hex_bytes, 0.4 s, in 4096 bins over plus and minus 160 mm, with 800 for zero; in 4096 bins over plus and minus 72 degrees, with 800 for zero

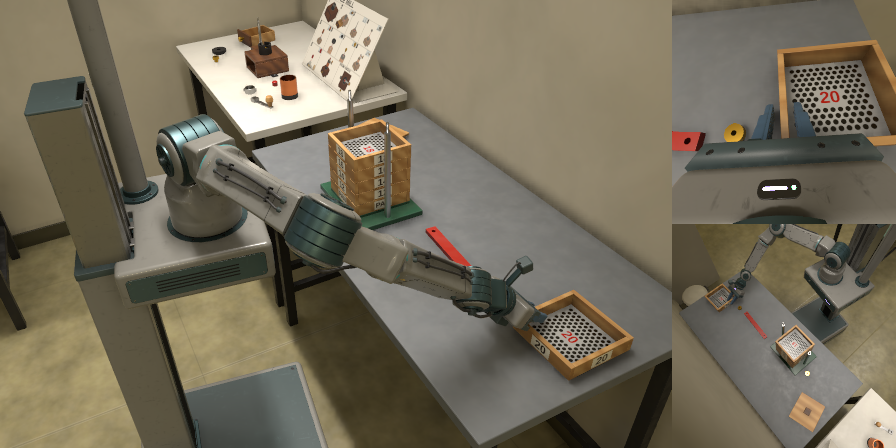R 367 919 920, 69 63 35, 45 0 -89, 28. Base. Camera 950, -3 59 81, 100 5 0

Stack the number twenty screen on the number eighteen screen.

7FA7FB7FB800800800FFF800800800
